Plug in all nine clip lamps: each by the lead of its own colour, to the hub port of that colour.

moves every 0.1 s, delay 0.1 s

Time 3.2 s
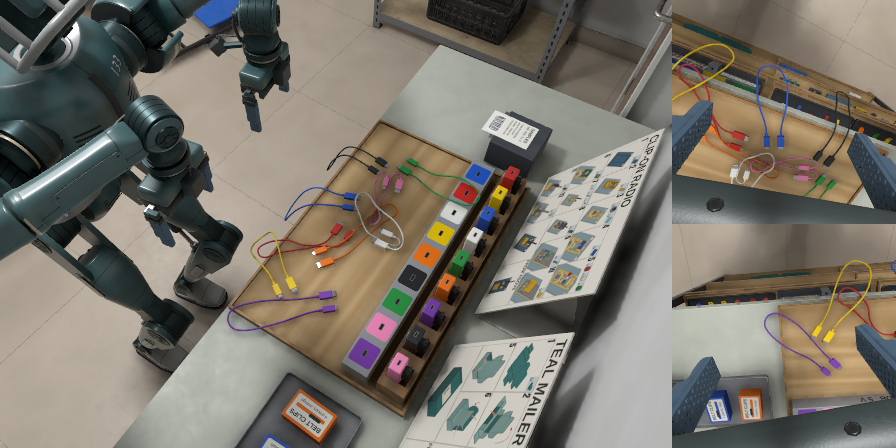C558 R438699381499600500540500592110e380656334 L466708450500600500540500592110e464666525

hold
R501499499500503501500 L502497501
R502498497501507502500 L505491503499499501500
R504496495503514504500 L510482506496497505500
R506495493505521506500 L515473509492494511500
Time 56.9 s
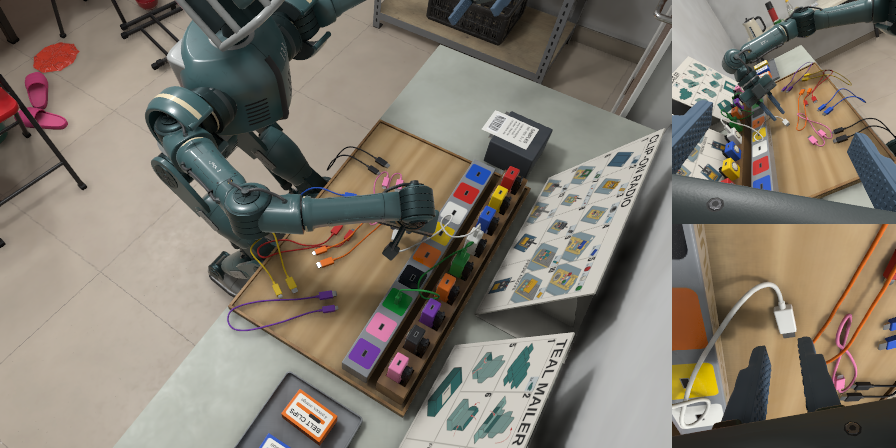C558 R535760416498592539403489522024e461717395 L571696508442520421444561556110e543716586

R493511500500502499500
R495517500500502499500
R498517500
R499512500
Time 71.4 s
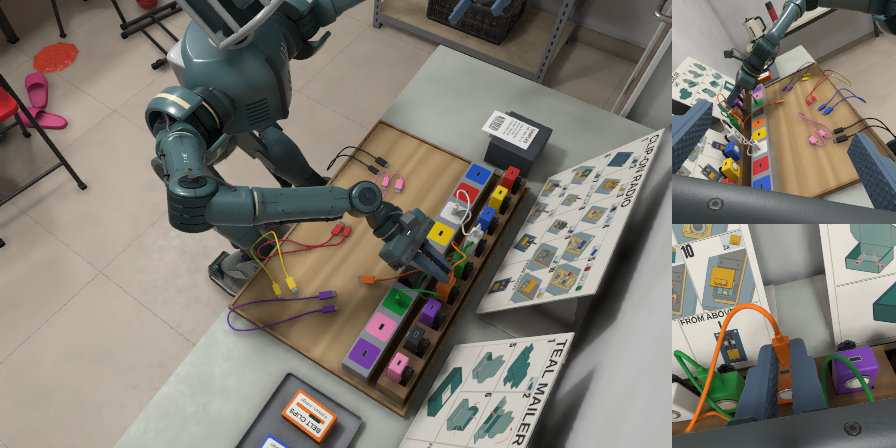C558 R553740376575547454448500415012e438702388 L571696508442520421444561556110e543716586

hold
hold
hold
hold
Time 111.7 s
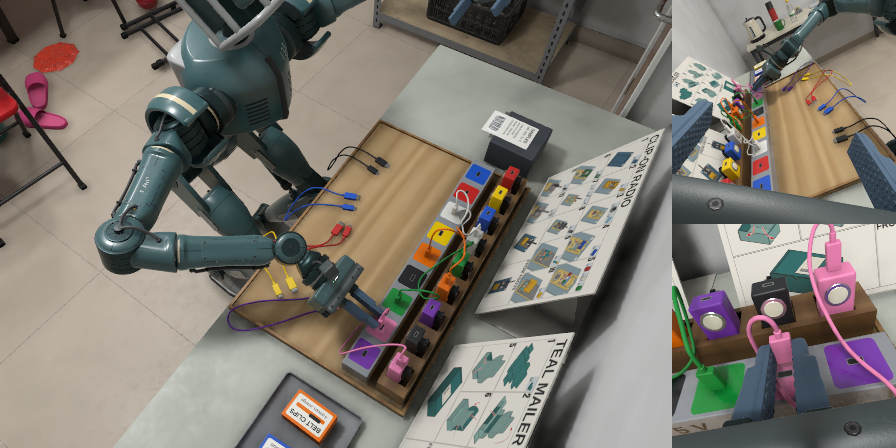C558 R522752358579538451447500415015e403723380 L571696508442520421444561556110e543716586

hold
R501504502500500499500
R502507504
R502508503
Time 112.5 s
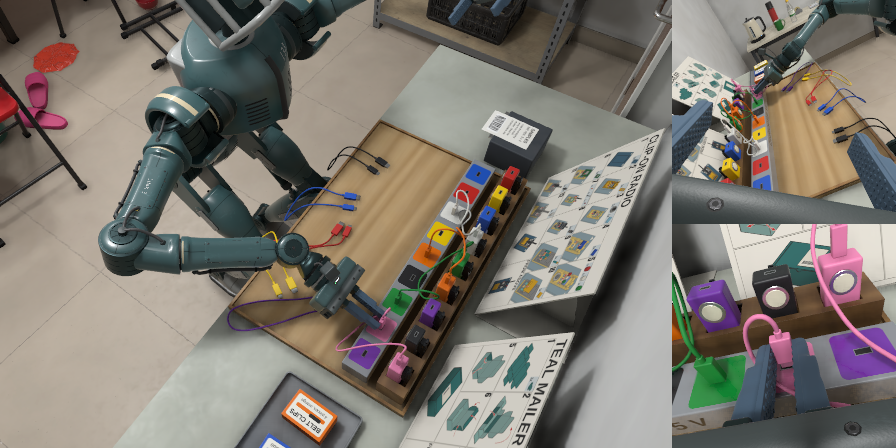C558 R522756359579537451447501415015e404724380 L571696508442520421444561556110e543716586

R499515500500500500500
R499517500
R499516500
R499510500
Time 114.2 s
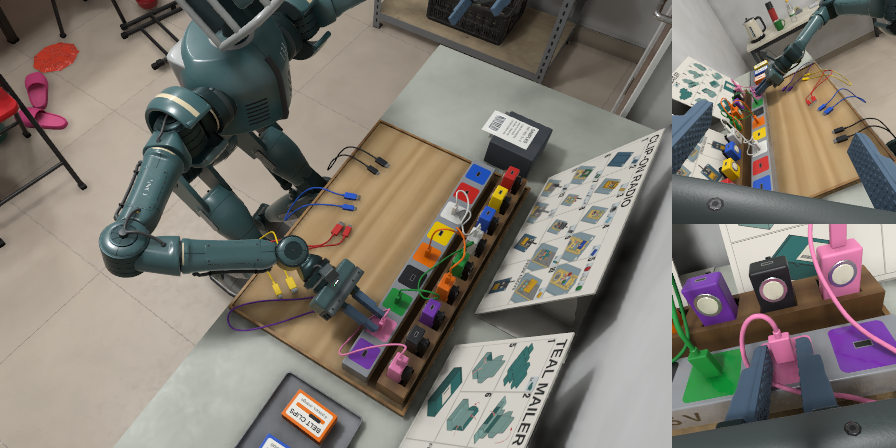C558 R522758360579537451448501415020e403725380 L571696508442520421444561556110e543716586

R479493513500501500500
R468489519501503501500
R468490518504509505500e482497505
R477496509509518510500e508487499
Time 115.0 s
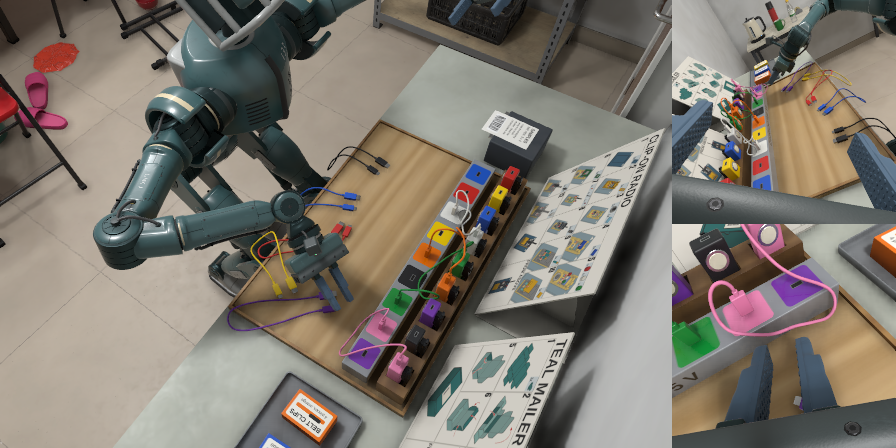C558 R503754367541564435415501447021e408717380 L571696508442520421444561556110e543716586

R489501504518527508500
R489501504518527506500
R490501505518527504500e521489503
R491501506519526502500
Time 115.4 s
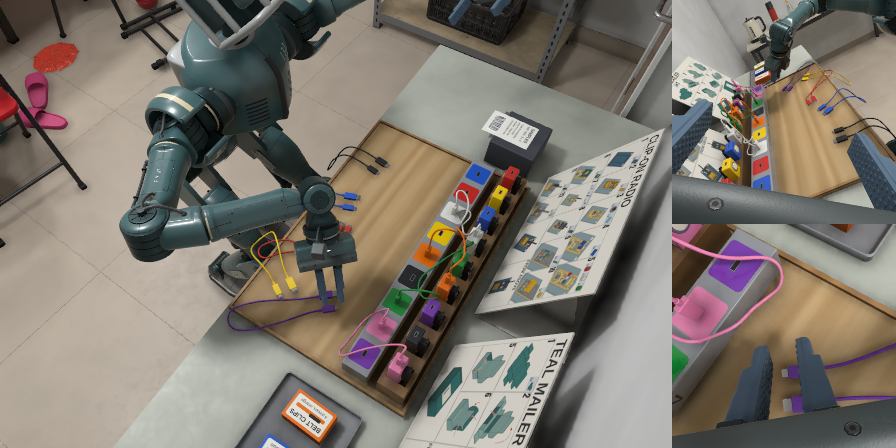C558 R498755369508584446401501487021e420712381 L571696508442520421444561556110e543716586

R491499505519526500500
R492500505519527498500
R494499504518527496500
R495498503518526494500
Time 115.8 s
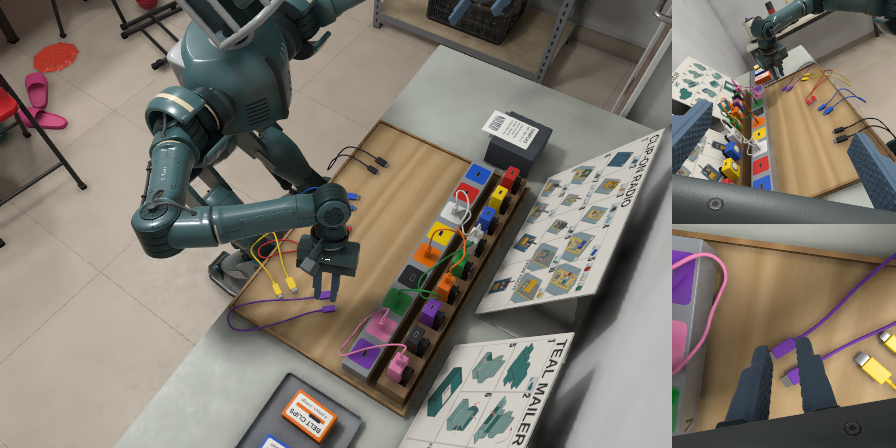C558 R495754371493596473404501528021e424712382 L571696508442520421444561556110e543716586

R497498502517526492500
R499498500516526491500
R501498499515526489500
R502498497514526488500e485506498
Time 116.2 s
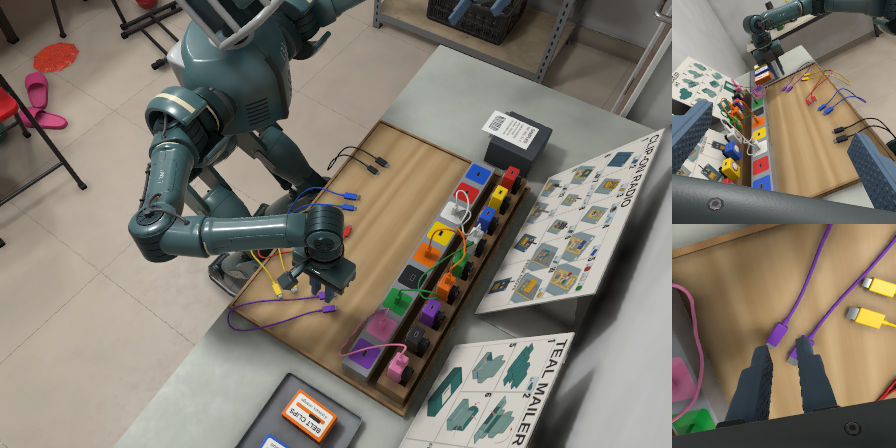C558 R494753372499600497420501560021e422713381 L571696508442520421444561556110e543716586

R503498496513526486500
R504499496511527485500
R504502495509526484500
R504504495507525483500
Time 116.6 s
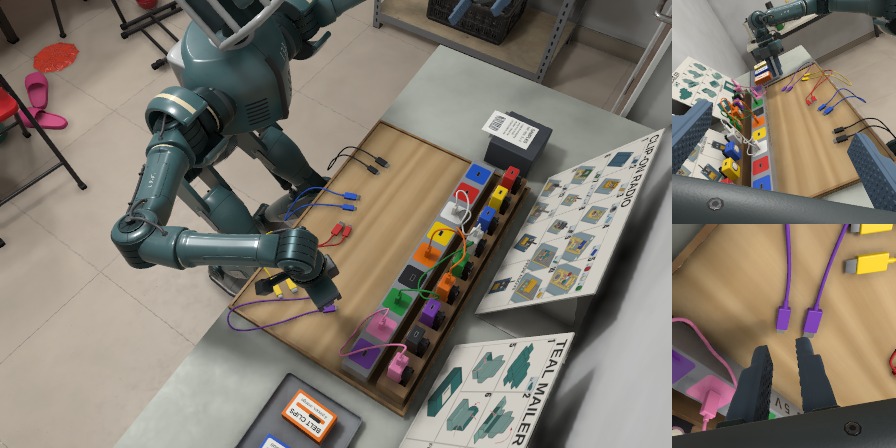C558 R496753370526596513455500589021e410719380 L571696508442520421444561556110e543716586

R503507497506523485500
R503510498504517488500
R502513499502510493500
R501513499500504497500
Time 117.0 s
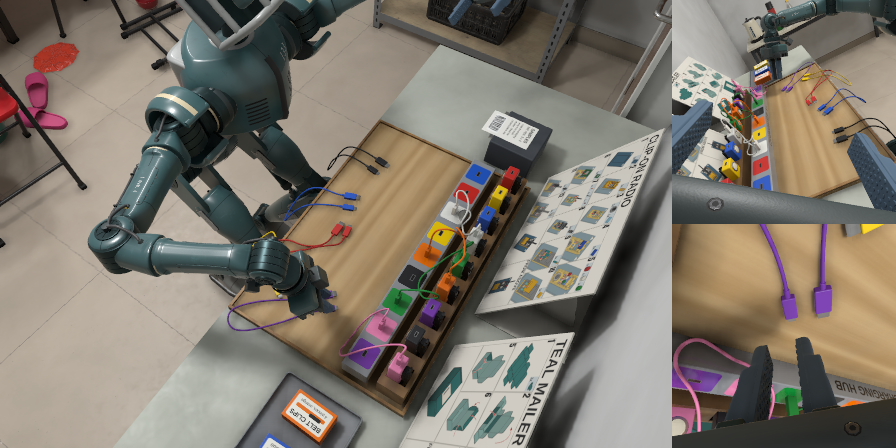C558 R497757369545589510481499598021e400724380 L571696508442520421444561556110e543716586

R500510500
hold
hold
hold
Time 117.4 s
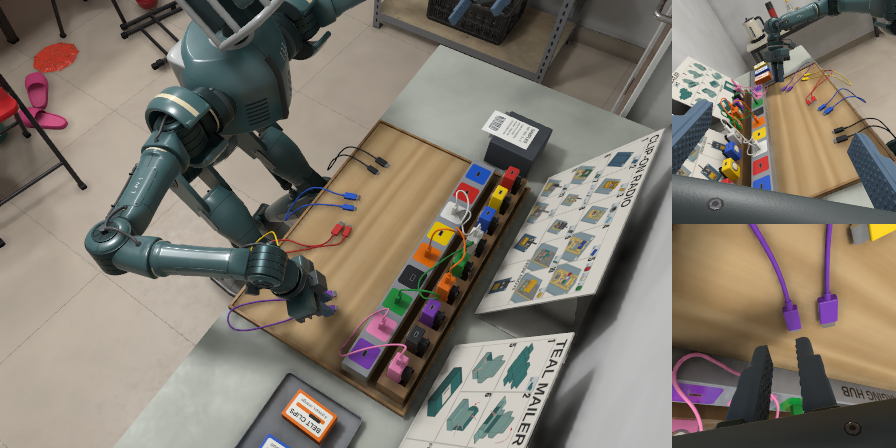C558 R497760369546588509481500598021e399725380 L571696508442520421444561556110e543716586

R500504504
R499509507
R499515506
R499518503
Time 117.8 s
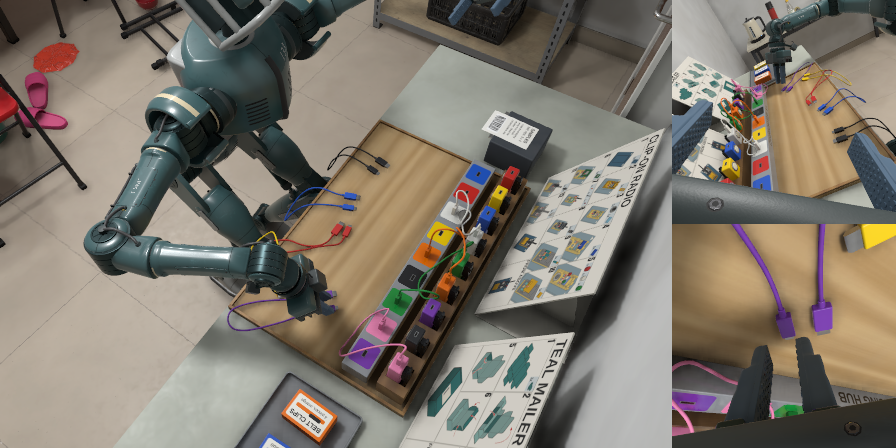C558 R497762371546588509481500598021e398725381 L571696508442520421444561556110e543716586

R500515501
R500509501
R500505501500500501500
hold
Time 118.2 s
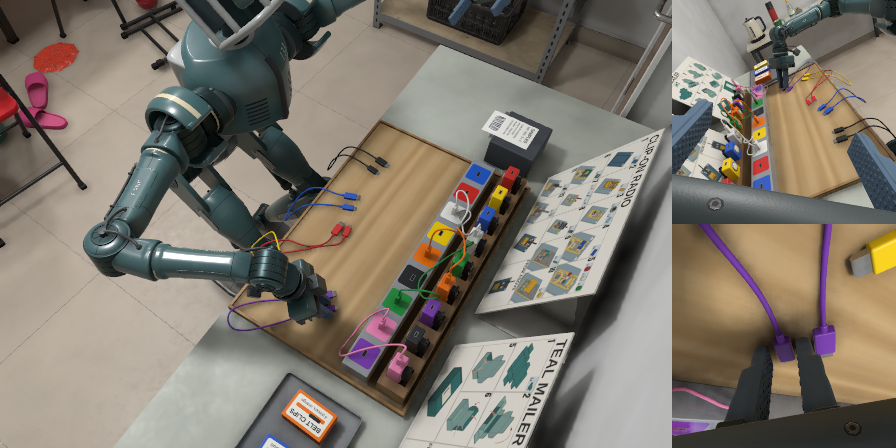C558 R497768371546589509481500598021e397727381 L571696508442520421444561556110e543716586

hold
hold
R500500500500500500479
hold
hold
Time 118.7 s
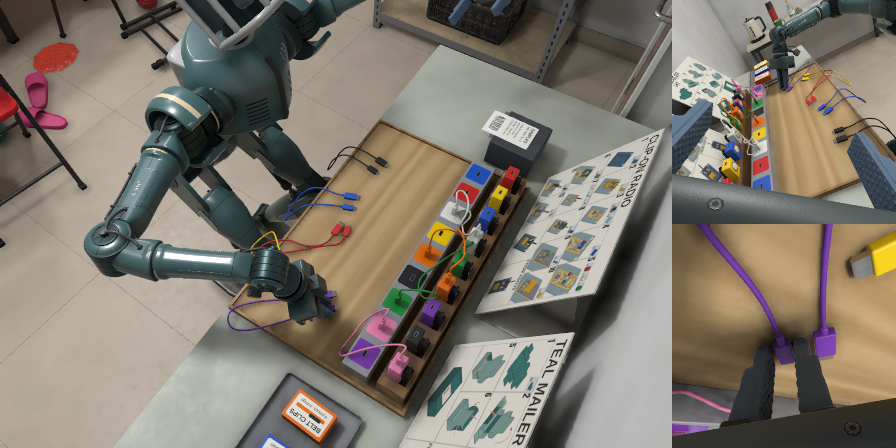C558 R497768371545589509481500598013e398727381 L571696508442520421444561556110e543716586

hold
R500496500
R500489500
R500479500500499500500e503492500
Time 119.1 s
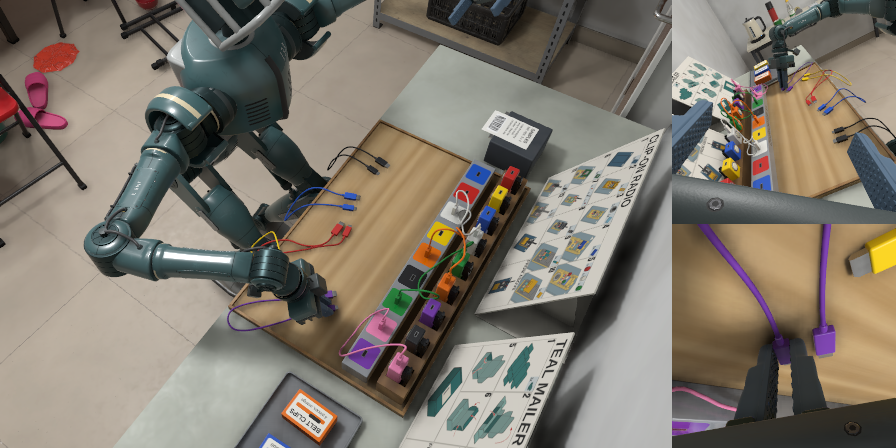C558 R497766371545589509481500598012e398726381 L571696508442520421444561556110e543716586

R500467500500497502500e509488499
R500462500498490507500e519484498
R501464501496480513500e534480497
R503469500494474516500e543476499
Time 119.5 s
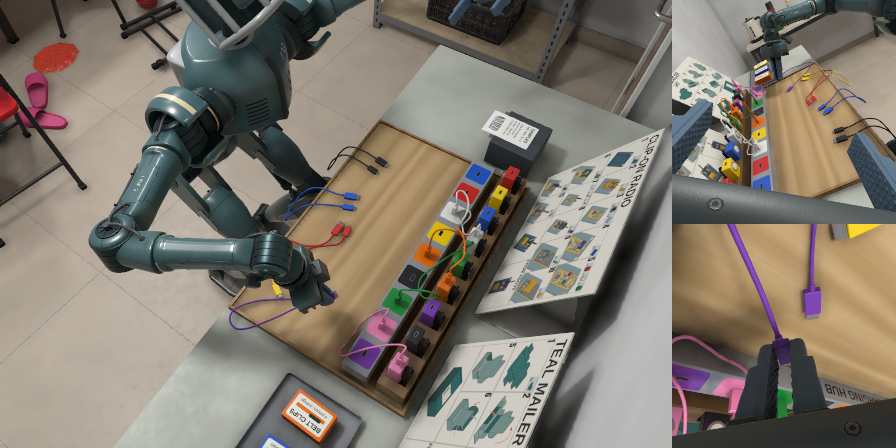C558 R497751371534593512465500594012e406719380 L571696508442520421444561556110e543716586

R506474499492472517500e546475503
R510478498490472516500e546476507
R513482496489473514500
R515485495487473513500
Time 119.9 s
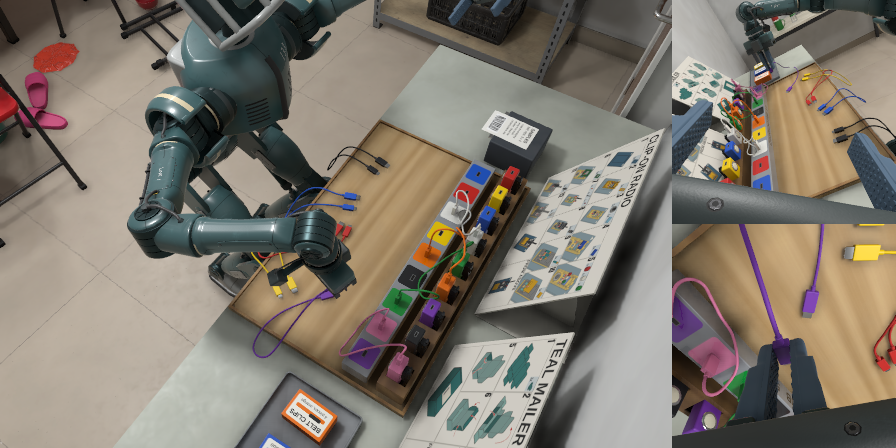C558 R501741371507600507429500570012e427709383 L571696508442520421444561556110e543716586

R516486494485472512500
R518487494484472510500e529482515
R519488493484472508500e521481515
R519488492483472506500e514485512
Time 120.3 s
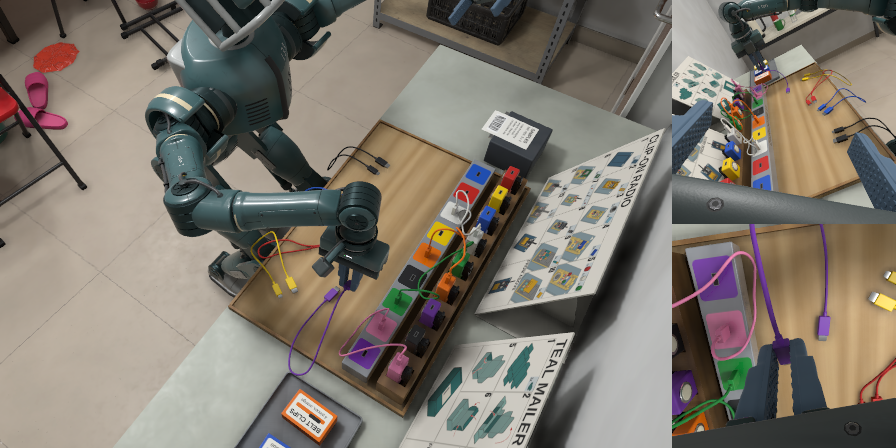C558 R508735368494599486408500539012e438703388 L571696508442520421444561556110e543716586

R520488492482471504500
R522488493481471502500
R523487494481472500500
R524487494482472498500
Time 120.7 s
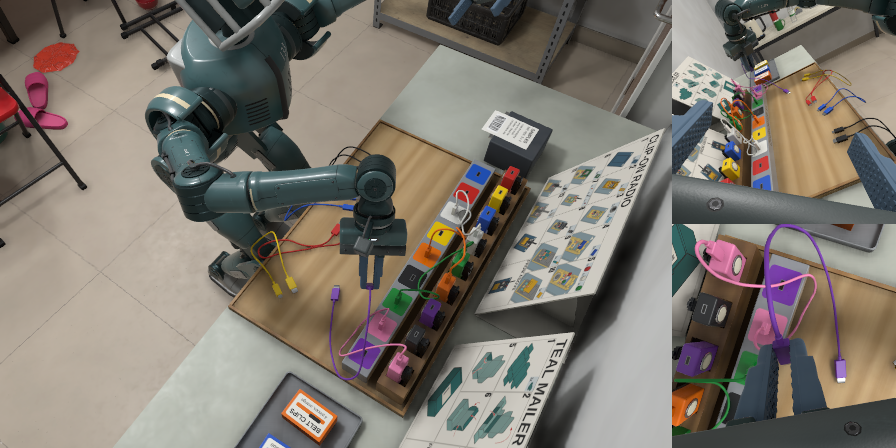C558 R517730365502590457400500496012e443698392 L571696508442520421444561556110e543716586

R525487494482472496500
R527487494483472494500
R529486496484472493500
R530488497484472491500
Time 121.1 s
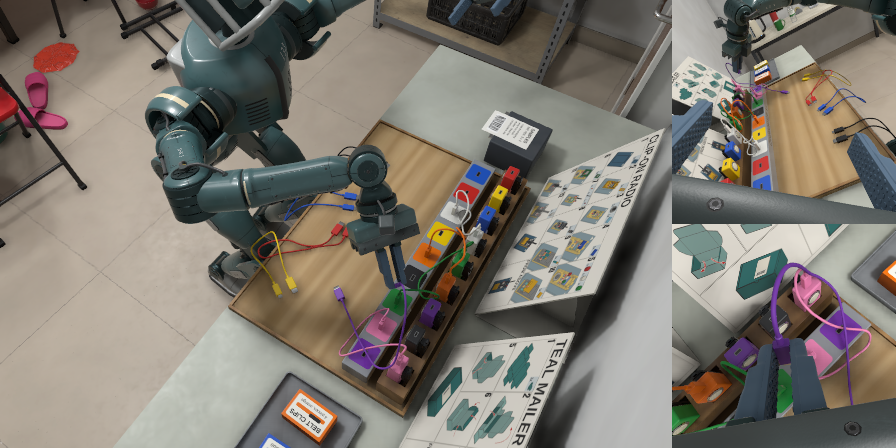C558 R530723363534573441414500449012e438698390 L571696508442520421444561556110e543716586

R532492497485472489500
R529503497487473487500
R523520498489475487500
R515532499492481490500
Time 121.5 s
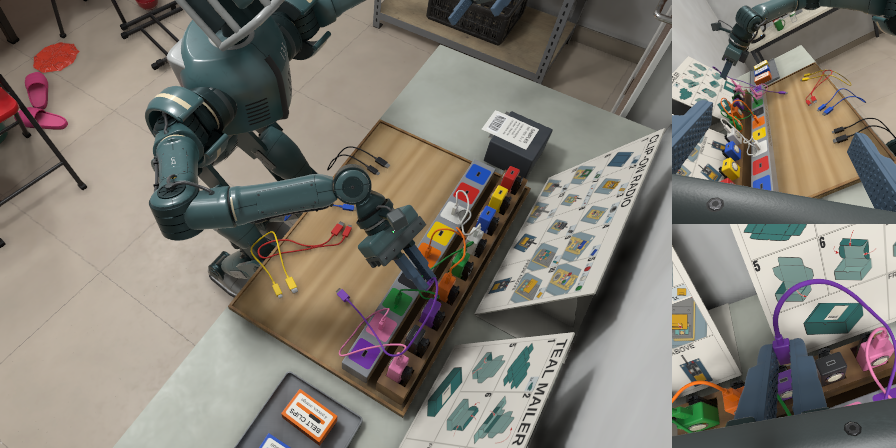C558 R543725362569552449441500419012e430707384 L571696508442520421444561556110e543716586

R508537499497491495500
R504532499
R502522499
R501512499
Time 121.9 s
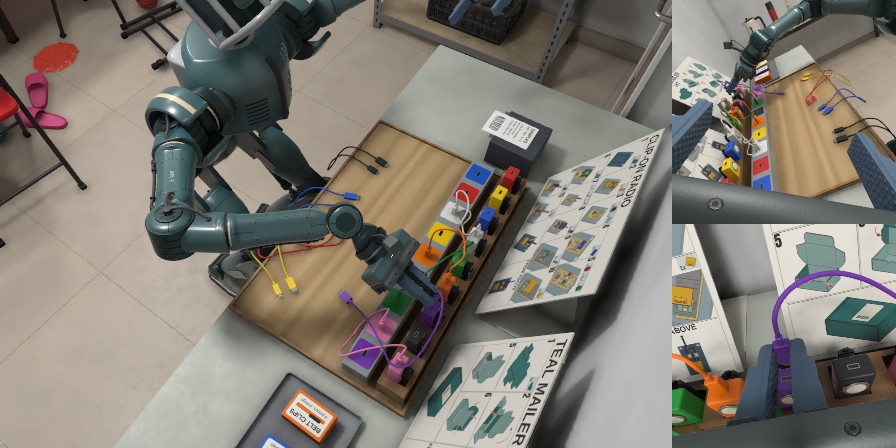C558 R545738362575547454448500415012e428714382 L571696508442520421444561556110e543716586

R500505499
hold
hold
R501502503499500500500
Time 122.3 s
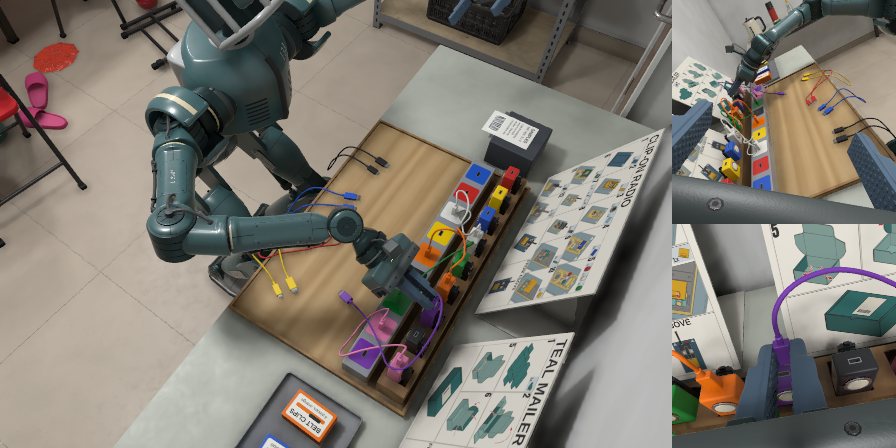C558 R545740362575547454448500415012e429715381 L571696508442520421444561556110e543716586

R501504506499500499500
R501505505
R500506502
R500507500
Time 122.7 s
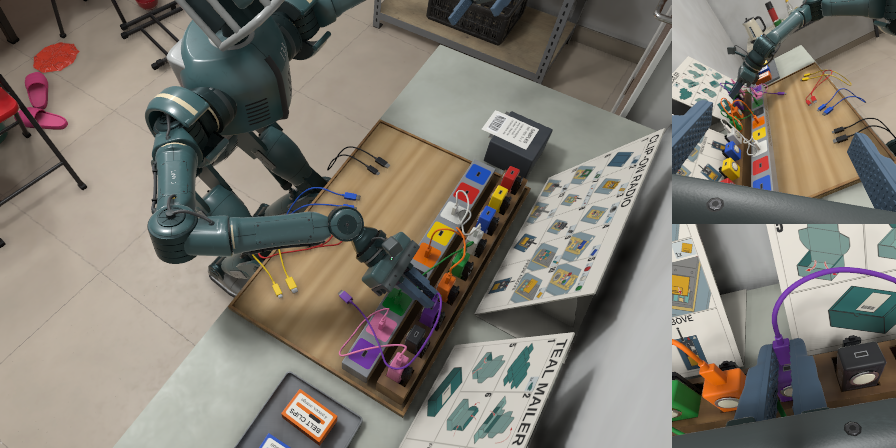C558 R546742364576546454448500415012e429716381 L571696508442520421444561556110e543716586

R500508499
R500513500
R500521500e501505499
R500526499e500506499
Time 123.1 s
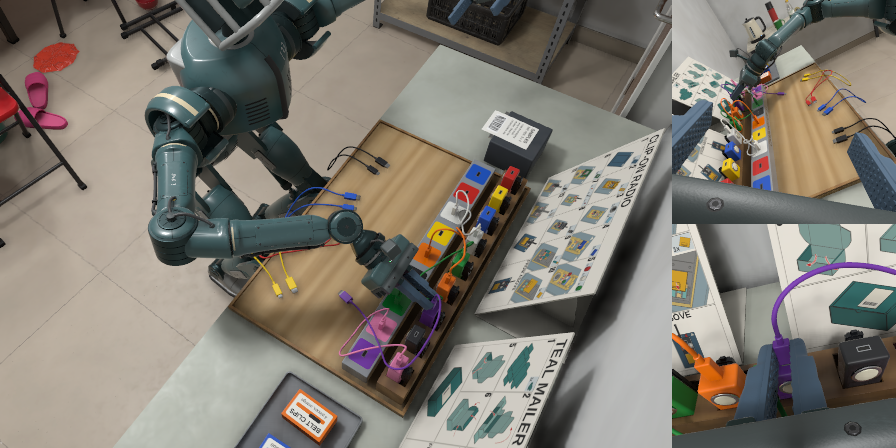C558 R546744364577544453448500415012e429717381 L571696508442520421444561556110e543716586

R500525499e502504500
R500518499e502502500
R500509499e503497501
R500504499
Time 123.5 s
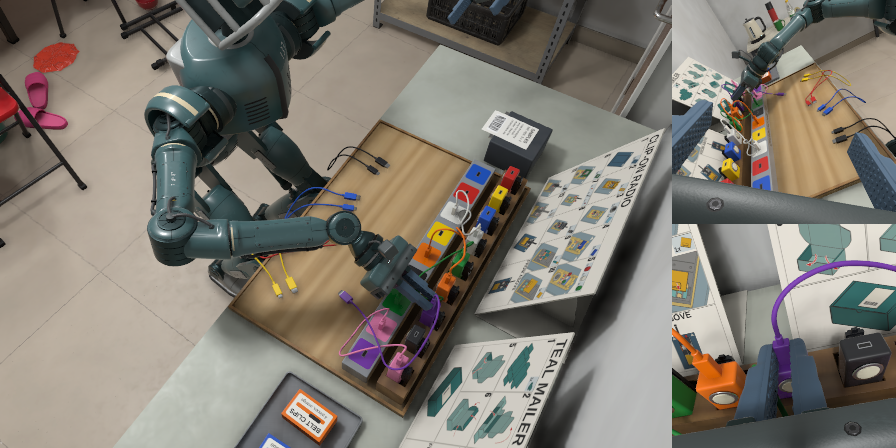C558 R546744364577543453448500415012e428718381 L571696508442520421444561556110e543716586

R500500499
hold
hold
R500499500
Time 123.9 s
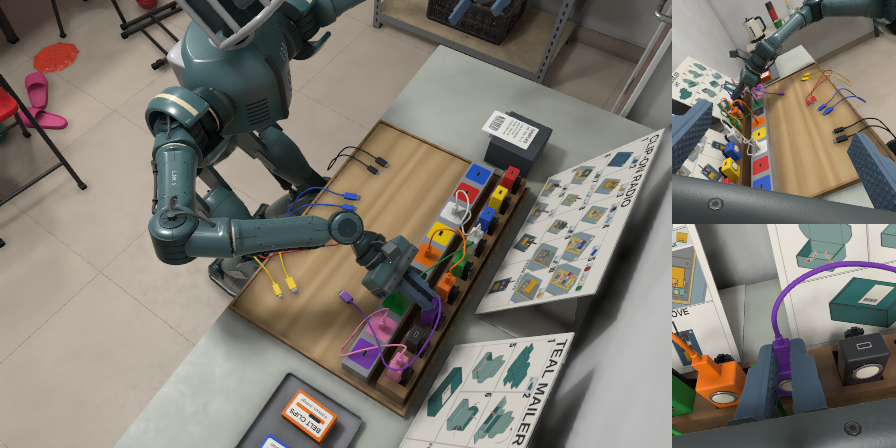C558 R546744364576546454448500415012e429716381 L571696508442520421444561556110e543716586

hold
hold
hold
hold
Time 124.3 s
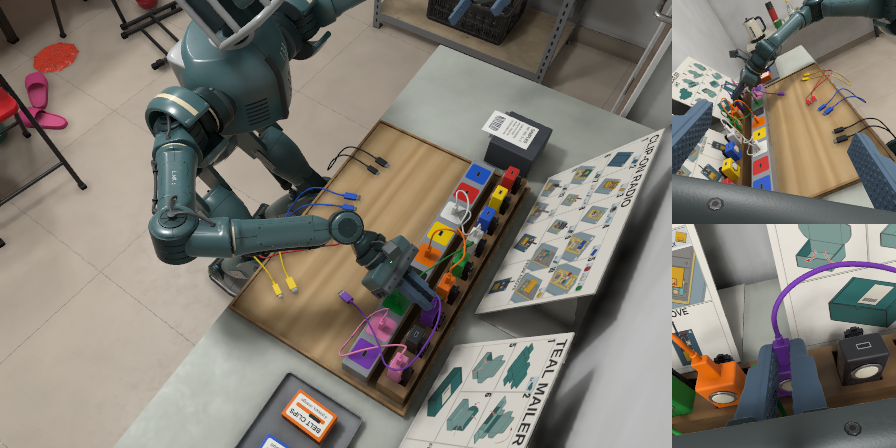C558 R546744363576546454448500415012e429716381 L571696508442520421444561556110e543716586

R500499500
hold
hold
R500499500500500500513
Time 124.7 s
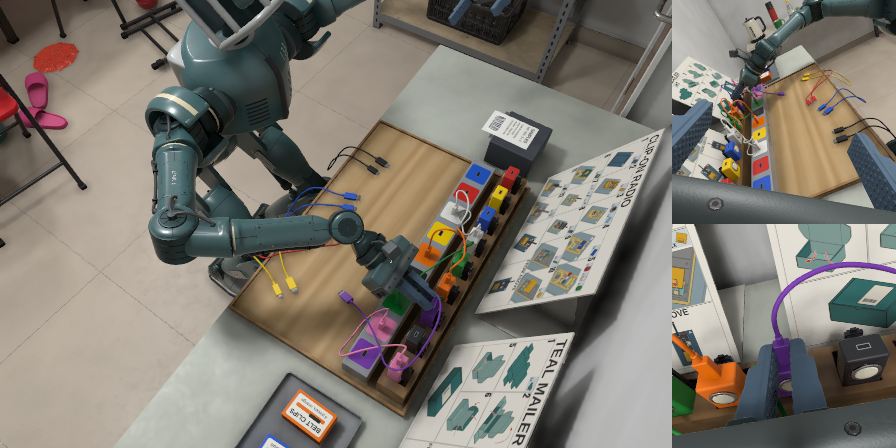C558 R546744363576546454448500415012e429716381 L571696508442520421444561556110e543716586

hold
hold
hold
R499500501
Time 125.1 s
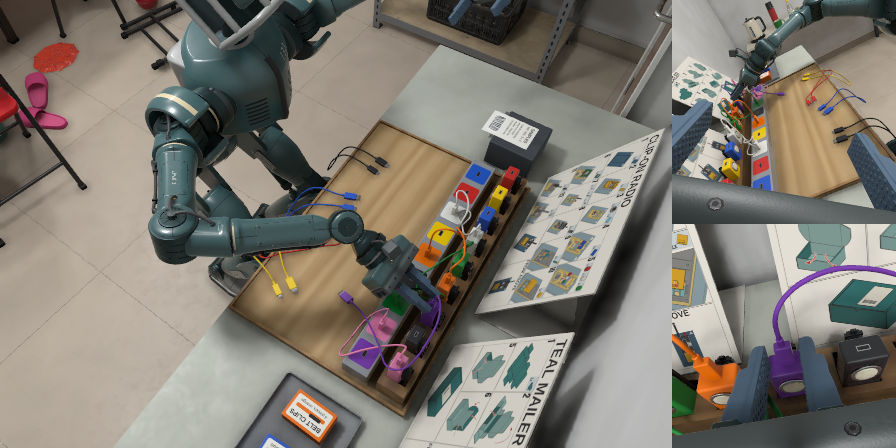C558 R546744363576546454448500415025e429716381 L571696508442520421444561556110e543716586

R493498505
R484493510
R472487518
R463483523501500501500e468494499
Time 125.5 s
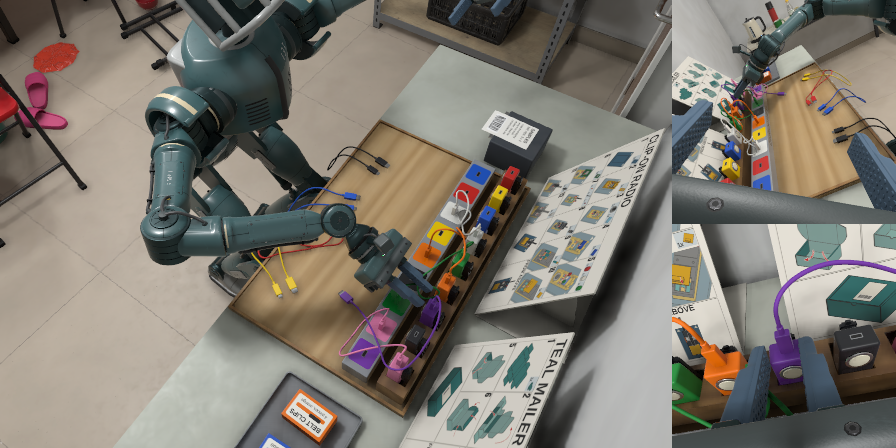C558 R541741367576546454448500415025e426716381 L571696508442520421444561556110e543716586

R463486522507503509500
R467493518513507519500
R472500513517508524500
R474504508519508525500
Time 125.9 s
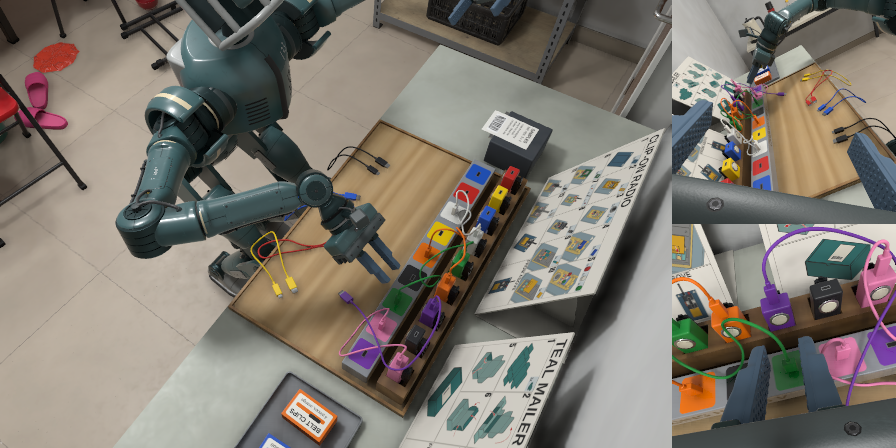C558 R523737375558569457441500419025e418709382 L571696508442520421444561556110e543716586

R474508504521509525500
R475511503521509524500
R478514504522508523500
R481517504522508522500e522496505
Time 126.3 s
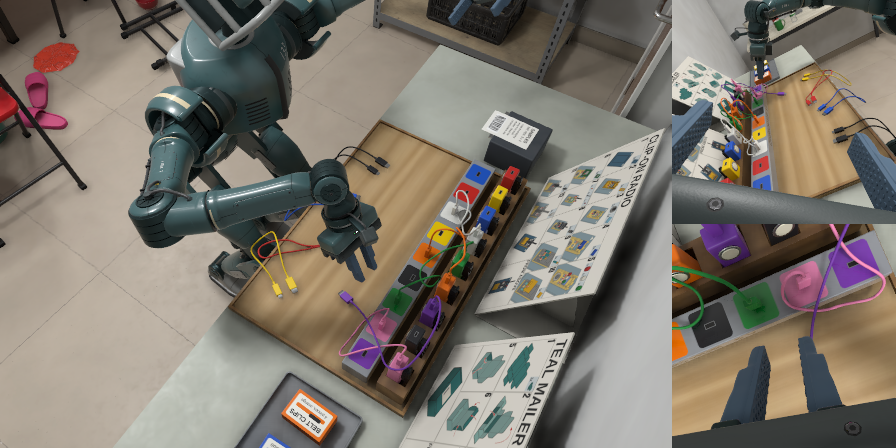C558 R512741377523595478431500428025e426705384 L571696508442520421444561556110e543716586

R485521505522509521500
R490524505521508519500
R495528504516506513500
R498529502509504507500
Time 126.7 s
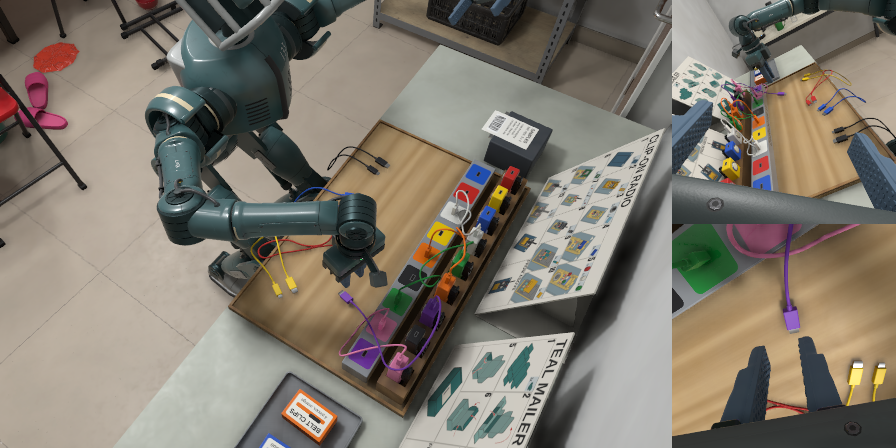C558 R508752379494600507423500436025e437708385 L571696508442520421444561556110e543716586

R499523501
R500515500501500501500
hold
R500502500
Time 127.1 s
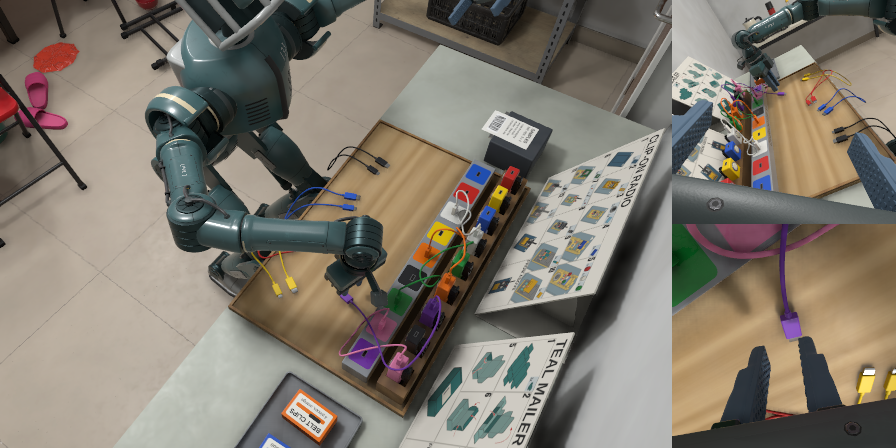C558 R507759379491599511422500437025e438711385 L571696508442520421444561556110e543716586

hold
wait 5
R500501500
hold
hold
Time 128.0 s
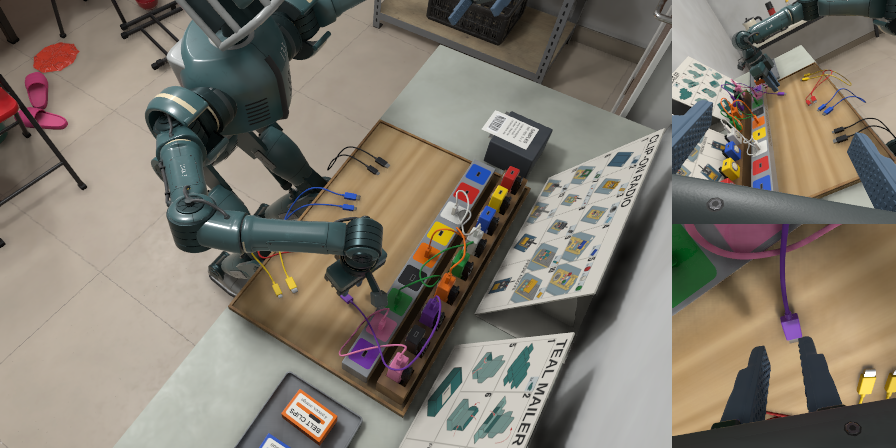C558 R507759379491599511422500437025e438711385 L571696508442520421444561556110e544716586

hold
R497504498
R495510496
R495516497501501501500
R497519498
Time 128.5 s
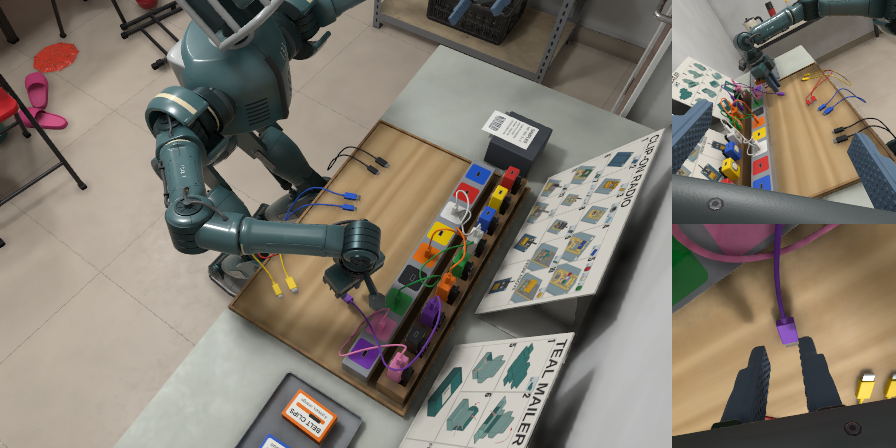C558 R506762378491599511422500437025e436713384 L571696508442520421444561556110e543716586

R499516499
R500510500
hold
R500501500
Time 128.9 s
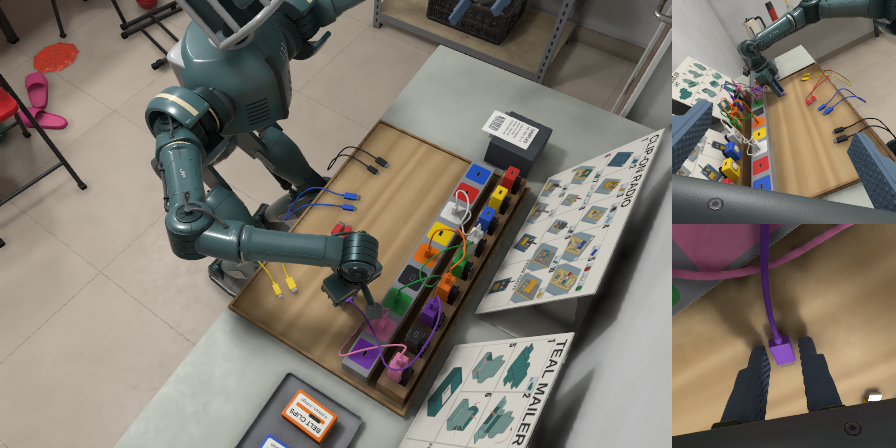C558 R506768378491599512422500438025e436715383 L571696508442520421444561556110e543716586

hold
hold
R500500500501500500475
hold
hold
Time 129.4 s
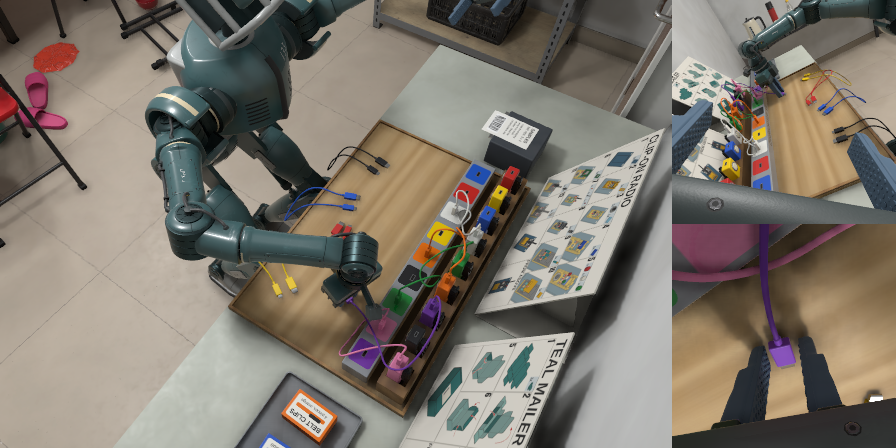C558 R505768378491599512422500438016e436715383 L571696508442520421444561556110e543716586

hold
hold
hold
R500496500
R500490500
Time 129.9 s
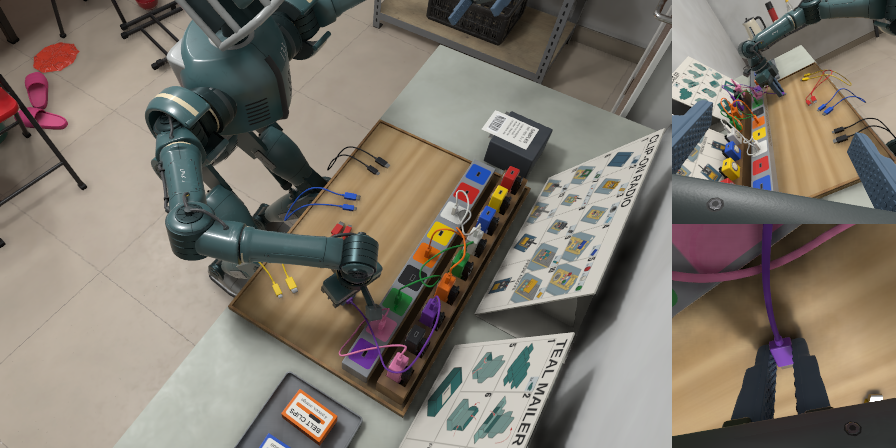C558 R506768378491599512422500438015e436715383 L571696508442520421444561556110e543716586

R500479499496499498500
R501465496490497493500
R502456492484494487500
R502454487480492482500e469482500
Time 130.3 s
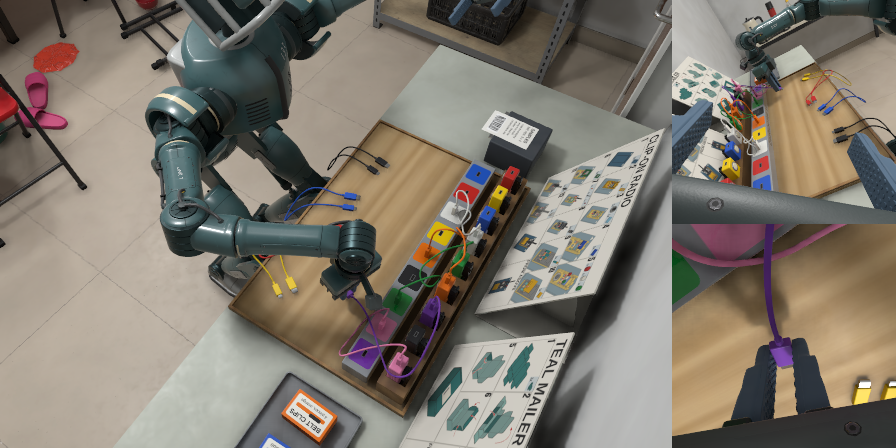C558 R506756376498600502424500435015e431710383 L571696508442520421444561556110e544716586

R500460478478492479500
R497471468477492478500
R495484461478491478500
R494497458479491477500
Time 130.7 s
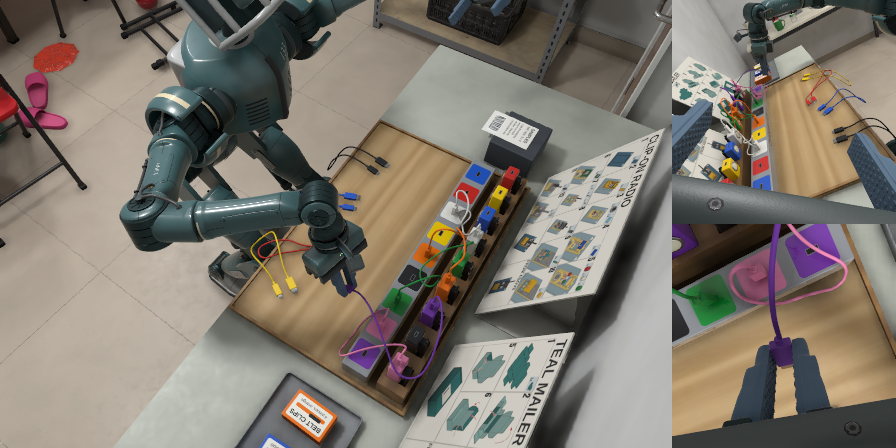C558 R506741365532590471433500426015e412710382 L571696508442520421444561556110e543716586

R495511462479492476500
R500525470480492475500
R509526477483492477500
R520517480487493482500
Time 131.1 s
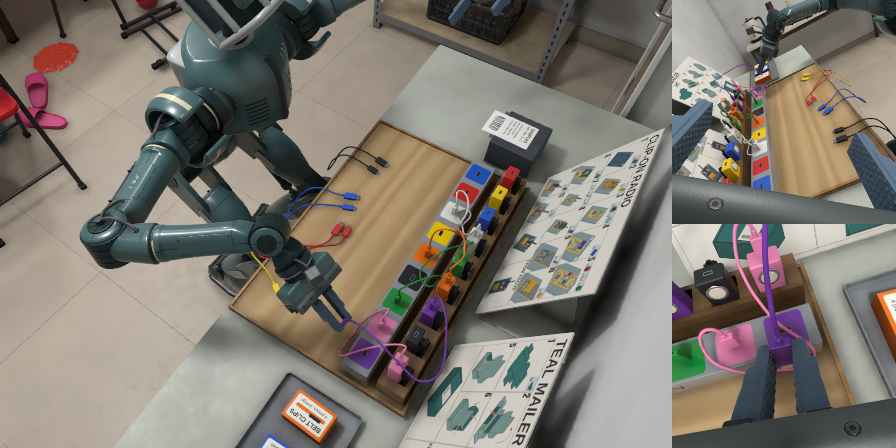C558 R505747350565560454443500418015e394725382 L571696508442520421444561556110e543716586

R523509484491495488500
R518505489496498494500
R510502494
R504500498
